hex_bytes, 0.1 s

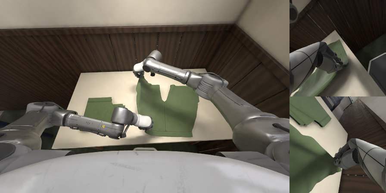R -41 606 582, 5 95 30, -100 3 7, 0, tips 18 46 134, 25 58 136, 8 53 135, -11 51 131. L 13 656 179, 9 100 1, -99 9 -4, 0, tips 17 -42 135, 26 -54 136, 3 -51 135, -12 -51 131. Base. Camera 762, 0 84 54, 100 0 0

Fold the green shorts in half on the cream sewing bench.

7DB77279A81F80D7F7FFF8008008008008008008008008008008008008027A67C57EB7FD801FFF800800800800800800800800800800800800800800800
